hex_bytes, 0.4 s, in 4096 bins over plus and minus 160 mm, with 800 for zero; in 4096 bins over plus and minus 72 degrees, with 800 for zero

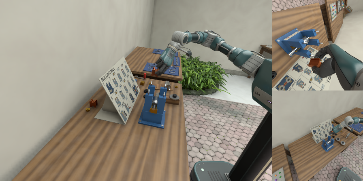R 155 331 835, -52 82 23, -16 17 -97, 24, tips 16 28 124, 24 66 126, 7 67 125, -10 43 56, -22 42 51. Base. Camera 1362, 4 49 87, 100 -8 0

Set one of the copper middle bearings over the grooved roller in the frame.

993A1E8308347EA839E7D800800800800800800800800800800800800800800800800800800
